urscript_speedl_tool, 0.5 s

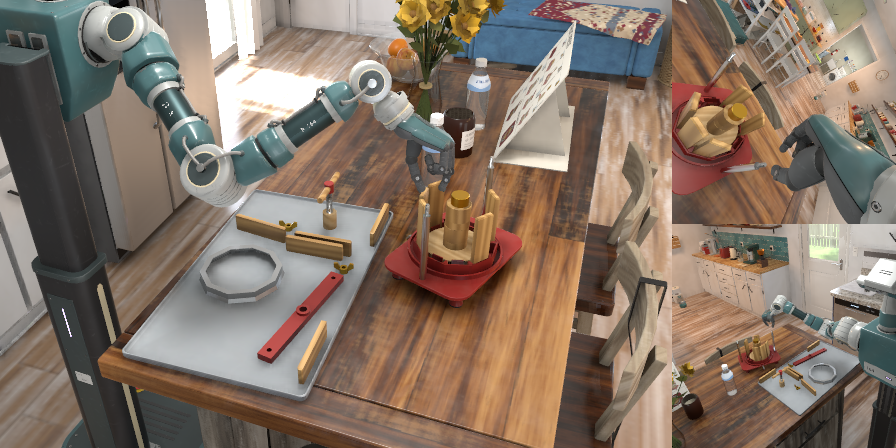R 165 649 1085, 5 97 -24, 100 -5 -1, 11, tips 15 28 125, 15 66 126, 6 43 73, -10 40 64, -21 39 59. Base. Camera 904, -1 56 83, 100 2 0

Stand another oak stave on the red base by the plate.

speedl(in_tool([-0.142, -0.217, 0.094, 0.10, 0.27, 0.29]), a=5)
rq_move(225)
set_thumb([0.000, 0.000, 0.000])
set_index([0.000, 0.000, 0.000])
set_middle([0.000, 0.002, 0.002])
set_ring([0.000, 0.000, 0.000])
set_little([0.000, 0.000, 0.000])
set_base([0.000, 0.000, 0.000])
